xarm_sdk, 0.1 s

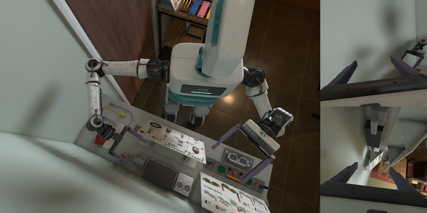R 460 -291 324, 39 75 -53, -92 37 -15, 120. L 466 78 555, 69 -72 -7, -73 -68 -12, 128. Base. Camera 478 -151 1151, -32 -6 -95, -10 99 -3
right.set_servo_cartesian([460.0, -290.7, 324.3, -163.9, 56.2, -98.5])
right.set_gripper_position(795)
left.set_servo_cartesian([465.5, 77.9, 554.6, -121.0, -82.2, -105.7])
left.set_gripper_position(850)
base.move(0.0, 0.0, 0.0)

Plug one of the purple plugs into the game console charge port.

right.set_servo_cartesian([445.6, -340.9, 297.3, -167.9, 46.4, -101.8])
right.set_gripper_position(593)
left.set_servo_cartesian([465.7, 77.9, 554.5, -121.1, -82.2, -105.6])
